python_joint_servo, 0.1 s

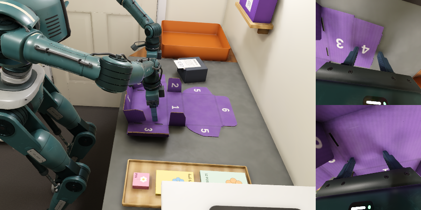R joints 82 20 -111 89 73 -64 79, 478 -67 16, 16 -1 -99, 6 100 0, 82. L joints 82 45 -108 92 86 -63 46, 469 223 22, 0 -7 -100, 4 100 -7, 56. Torso joints 395. Base. Camera 399 -955 738, 8 79 -61, 100 -5 7
right.servo_j([1.430, 0.356, -1.933, 1.554, 1.272, -1.124, 1.375])
right.gripper.move(0.082)
left.servo_j([1.427, 0.783, -1.889, 1.612, 1.497, -1.106, 0.805])
left.gripper.move(0.056)
torso.move(0.395)
base.move(0.000, 0.000, 0.000)

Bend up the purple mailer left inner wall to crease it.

right.servo_j([1.398, 0.356, -1.943, 1.530, 1.256, -1.082, 1.364])
left.servo_j([1.407, 0.764, -1.889, 1.583, 1.493, -1.095, 0.799])
torso.move(0.394)
